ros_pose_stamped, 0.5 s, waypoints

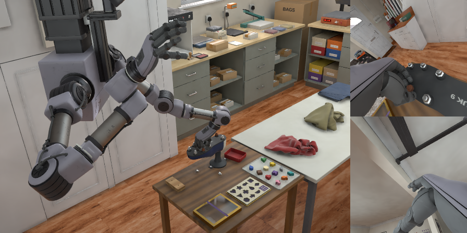R 451 -341 972, 96 26 11, 2 -44 90, 96, tips 15 -12 123, 26 105 124, 5 106 125, -16 106 122, -40 102 103. L 454 346 190, 0 0 -100, 95 31 0, 24, tips 15 -27 125, 22 -66 125, 5 -66 126, -11 -40 66, -27 -38 59. Base. Camera 556 -1279 1232, -13 88 -46, 99 11 -7
right_pose: {position: {x: 0.4514, y: -0.3411, z: 0.9716}, orientation: {x: 0.513, y: 0.427, z: 0.678, w: 0.309}}
right_gripper: {position: 0.0960}
right_thumb: {thumb_x: 0.0150, thumb_y: -0.0121, thumb_z: 0.1231}
right_index: {index_x: 0.0259, index_y: 0.1055, index_z: 0.1244}
right_middle: {middle_x: 0.0050, middle_y: 0.1064, middle_z: 0.1253}
right_ring: {ring_x: -0.0161, ring_y: 0.1062, ring_z: 0.1217}
right_little: {little_x: -0.0397, little_y: 0.1020, little_z: 0.1032}
left_pose: {position: {x: 0.4537, y: 0.3456, z: 0.1902}, orientation: {x: 0.587, y: 0.809, z: 0.002, w: 0.001}}
left_gripper: {position: 0.0243}
left_thumb: {thumb_x: 0.0147, thumb_y: -0.0270, thumb_z: 0.1247}
left_index: {index_x: 0.0222, index_y: -0.0661, index_z: 0.1250}
left_middle: {middle_x: 0.0050, middle_y: -0.0664, middle_z: 0.1257}
left_ring: {ring_x: -0.0113, ring_y: -0.0400, ring_z: 0.0661}
left_little: {little_x: -0.0271, little_y: -0.0377, little_z: 0.0591}
base: {forward: 0.0000, left: 0.0000, turn_left: 0.000}

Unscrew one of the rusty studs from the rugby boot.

right_index: {index_x: 0.0259, index_y: 0.1054, index_z: 0.1244}
right_ring: {ring_x: -0.0161, ring_y: 0.1062, ring_z: 0.1218}
left_pose: {position: {x: 0.4538, y: 0.3454, z: 0.1904}, orientation: {x: 0.587, y: 0.810, z: 0.002, w: 0.000}}
left_gripper: {position: 0.0058}
left_thumb: {thumb_x: 0.0147, thumb_y: -0.0375, thumb_z: 0.1248}
left_index: {index_x: 0.0209, index_y: -0.0574, index_z: 0.1257}
left_middle: {middle_x: 0.0050, middle_y: -0.0556, middle_z: 0.1259}
left_ring: {ring_x: -0.0115, ring_y: -0.0400, ring_z: 0.0656}
left_little: {little_x: -0.0272, little_y: -0.0380, little_z: 0.0586}
base: {forward: 0.0000, left: -0.0001, turn_left: 0.000}
